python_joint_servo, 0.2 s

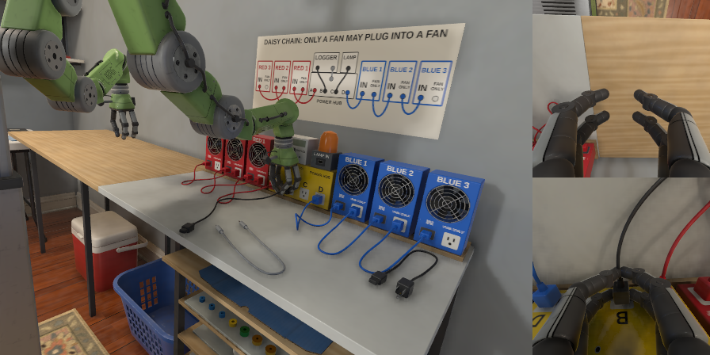R joints -9 26 18 53 143 108 67, 634 -118 47, 15 -2 -99, 4 100 -1, 0, tips 18 -5 146, 18 5 147, -18 16 146, -18 -17 146. L joints 44 -26 75 67 124 148 -12, 368 452 157, 9 1 -100, 0 100 1, 34, tips 18 25 147, 18 -25 147, -18 -25 147, -18 25 146. Torso joints 765. Base. Camera -167 -702 344, 74 62 -26, 65 -75 9
right.servo_j([-0.159, 0.450, 0.320, 0.932, 2.498, 1.888, 1.163])
right.gripper.move(0.000)
right.move_thumb(0.018, -0.005, 0.146)
right.move_index(0.018, 0.005, 0.147)
right.move_middle(-0.018, 0.016, 0.146)
right.move_ring(-0.018, -0.017, 0.146)
left.servo_j([0.760, -0.448, 1.305, 1.177, 2.159, 2.576, -0.206])
left.gripper.move(0.034)
left.move_thumb(0.018, 0.025, 0.147)
left.move_index(0.018, -0.025, 0.147)
left.move_middle(-0.018, -0.025, 0.147)
left.move_ring(-0.018, 0.025, 0.146)
torso.move(0.765)
base.move(0.000, 0.000, 0.000)

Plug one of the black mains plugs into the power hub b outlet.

right.servo_j([-0.157, 0.475, 0.307, 0.914, 2.508, 1.862, 1.171])
right.move_thumb(0.018, 0.022, 0.127)
right.move_index(0.018, -0.036, 0.115)
right.move_middle(-0.018, -0.023, 0.121)
right.move_ring(-0.018, 0.023, 0.121)
left.servo_j([0.756, -0.441, 1.301, 1.173, 2.158, 2.575, -0.202])
left.move_middle(-0.018, -0.026, 0.147)
left.move_ring(-0.018, 0.026, 0.146)
